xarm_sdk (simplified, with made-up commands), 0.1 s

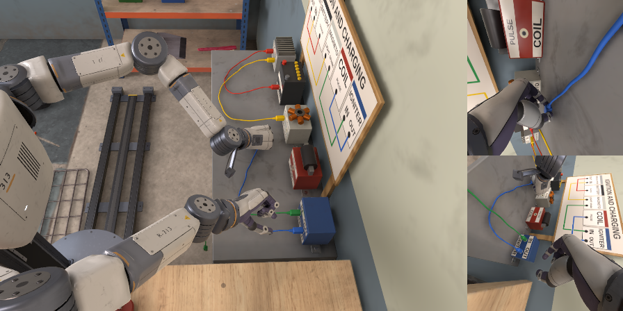R 684 -88 981, 70 -26 -67, 35 94 0, 14, tips 15 27 125, 15 68 125, 6 43 74, -10 40 66, -21 39 59. L 713 296 813, 12 73 -67, -99 15 -1, 3, tips 15 -33 124, 16 -59 126, 6 -44 73, -10 -40 65, -21 -39 59. Base. Camera 554 -426 1741, 6 57 -82, 100 -5 4
right.set_servo_cartesian([684.0, -88.1, 981.4, 179.9, 48.0, 159.4])
right.set_gripper_position(120)
right.move_thumb(14.9, 26.8, 124.6)
right.move_index(15.3, 67.5, 125.4)
right.move_middle(6.2, 43.3, 73.9)
right.move_ring(-9.9, 40.3, 65.8)
right.move_little(-21.2, 39.4, 59.4)
left.set_servo_cartesian([713.2, 296.2, 812.7, -179.4, 47.9, -98.3])
left.set_gripper_position(27)
left.move_thumb(14.8, -33.2, 124.2)
left.move_index(15.6, -58.5, 126.0)
left.move_middle(6.4, -44.0, 73.1)
left.move_ring(-9.9, -40.5, 64.8)
left.move_little(-21.4, -39.1, 58.6)
base.move(0.0, 0.0, 0.0)

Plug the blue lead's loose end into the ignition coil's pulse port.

right.set_servo_cartesian([684.3, -88.0, 981.3, 180.0, 48.0, 159.5])
right.set_gripper_position(121)
right.move_thumb(14.6, 27.1, 124.6)
right.move_index(14.5, 66.6, 125.1)
right.move_middle(6.0, 43.3, 73.4)
right.move_ring(-9.9, 39.7, 66.2)
right.move_little(-20.9, 39.3, 59.5)
left.set_servo_cartesian([712.6, 296.7, 811.2, -179.7, 47.8, -98.5])
left.set_gripper_position(0)
left.move_thumb(17.7, -53.4, 117.5)
left.move_index(19.5, -38.8, 117.9)
left.move_middle(6.4, -44.0, 70.1)
left.move_ring(-9.9, -40.5, 61.8)
left.move_little(-20.4, -40.1, 55.6)
base.move(0.0, 0.1, 0.0)
